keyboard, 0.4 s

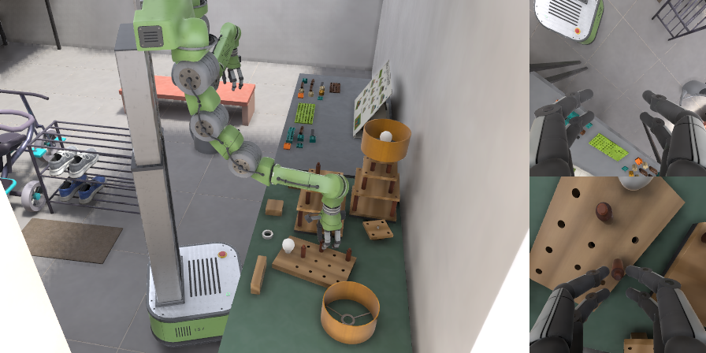R 236 1163 1194, 0 100 0, -21 0 98, 22, tips 18 -19 147, 18 19 147, -18 20 147, -18 -20 146. L -148 963 2072, 0 100 0, -53 0 85, 69, tips 18 43 147, 18 -43 147, -18 -43 146, -18 43 147. Base. Camera 1228, 1 59 81, 100 -1 0

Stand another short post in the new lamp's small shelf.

R> f1 s1 x22 thumb 0 7 -3 index 0 -9 -4 middle 0 -9 -3 ring 0 8 -3
